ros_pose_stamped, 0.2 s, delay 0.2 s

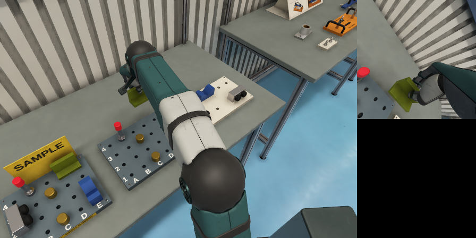R 283 -591 193, -19 -14 -97, 62 -79 0, 7, tips 16 35 124, 24 57 126, 7 57 125. Base. Camera 179 11 733, -4 -65 -76, -100 6 1
pose: {position: {x: 0.2832, y: -0.5906, z: 0.1931}, orientation: {x: 0.939, y: 0.323, z: -0.113, w: 0.038}}
gripper: {position: 0.0072}
thumb: {thumb_x: 0.0159, thumb_y: 0.0345, thumb_z: 0.1240}
index: {index_x: 0.0243, index_y: 0.0567, index_z: 0.1256}
middle: {middle_x: 0.0067, middle_y: 0.0566, middle_z: 0.1255}
base: {forward: 0.0000, left: 0.0000, turn_left: 0.000}

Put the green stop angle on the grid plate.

pose: {position: {x: 0.2786, y: -0.5900, z: 0.1722}, orientation: {x: 0.939, y: 0.323, z: -0.113, w: 0.038}}
gripper: {position: 0.0004}
thumb: {thumb_x: 0.0178, thumb_y: 0.0593, thumb_z: 0.1133}
index: {index_x: 0.0213, index_y: 0.0436, index_z: 0.1205}
middle: {middle_x: 0.0055, middle_y: 0.0447, middle_z: 0.1195}
base: {forward: -0.0002, left: 0.0000, turn_left: 0.001}
